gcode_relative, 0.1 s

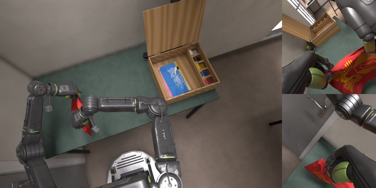R 412 106 259, 1 -1 -100, -11 99 -1, 0, tips 18 51 119, 21 63 124, 5 43 123, -12 51 122, -28 53 109. L 573 120 262, 0 0 -100, -8 100 0, 0, tips 19 -49 120, 28 -57 126, 4 -45 122, -12 -47 122, -27 -49 110. Base. Camera 173 -168 1194, 32 -6 -95, -28 -96 -3

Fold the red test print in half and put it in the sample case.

T1 G91 G1 X-1.2 Y-8.3 Z7.2 A-0.1 B-0.1 C0.9 S0.0
T2 G91 G1 X-2.0 Y-7.2 Z6.5 A0.0 B0.0 C0.9 S0.1
